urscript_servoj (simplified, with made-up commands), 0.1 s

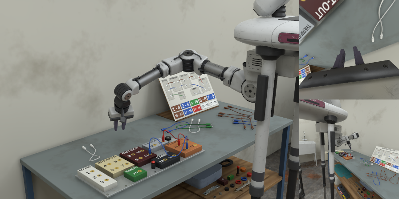R joints -1 105 -110 85 82 -79 -71, 763 342 120, 39 -16 -91, 37 93 0, 26. Torso joints 667. Base. Camera -552 1342 772, 70 -64 -30, -68 -73 -2
servoj([-0.0231, 1.8252, -1.9233, 1.4900, 1.4364, -1.3806, -1.2324])
rq_move(194)
set_torso([0.667])
set_base([0.000, 0.000, 0.0000])

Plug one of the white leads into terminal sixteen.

servoj([-0.1703, 1.7779, -2.0457, 1.3735, 1.2345, -1.3190, -1.2283])
set_base([0.000, 0.000, 0.0001])
